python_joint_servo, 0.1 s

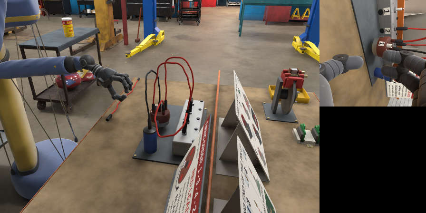R joints -25 7 24 119 21 -45 20, 488 -681 133, 57 -64 -52, 26 -46 85, 32, tips 0 -28 159, 15 26 160, -15 27 160. Torso joints 945. Base. Camera 171 -1796 686, 35 80 -48, 91 -41 -1
arm.servo_j([-0.441, 0.114, 0.423, 2.075, 0.362, -0.778, 0.350])
arm.gripper.move(0.032)
arm.move_thumb(0.000, -0.028, 0.159)
arm.move_index(0.015, 0.026, 0.160)
arm.move_middle(-0.015, 0.027, 0.160)
torso.move(0.945)
base.move(0.000, 0.000, 0.000)

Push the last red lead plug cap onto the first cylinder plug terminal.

arm.servo_j([-0.471, 0.173, 0.451, 2.119, 0.255, -1.045, 0.363])
arm.move_middle(-0.015, 0.026, 0.160)
